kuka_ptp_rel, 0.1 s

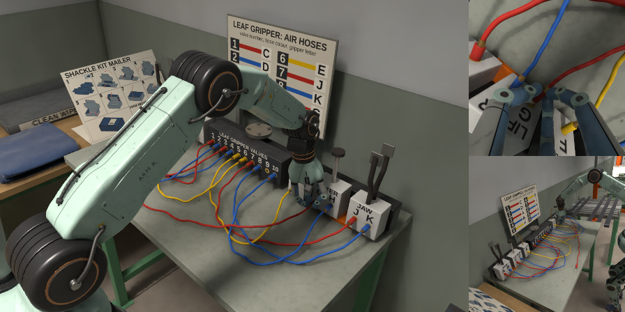R joints 1 45 78 -13 45 -94, 616 -46 57, 11 -16 -98, -19 97 -18, 5, tips 0 -17 146, 4 5 145, -7 6 144. Torso joints 290. Base. Camera -113 -495 752, 59 60 -54, 72 -70 0

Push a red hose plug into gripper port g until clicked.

PTP_REL {A1 0.00, A2 0.03, A3 -0.10, A4 0.02, A5 0.07, A6 -0.02}
GRIP(7.7)
SET_thumb({thumb_x 0.0, thumb_y 1.0, thumb_z -0.5})
SET_index({index_x -1.6, index_y -1.1, index_z -1.1})
SET_middle({middle_x 1.5, middle_y -0.5, middle_z -1.0})
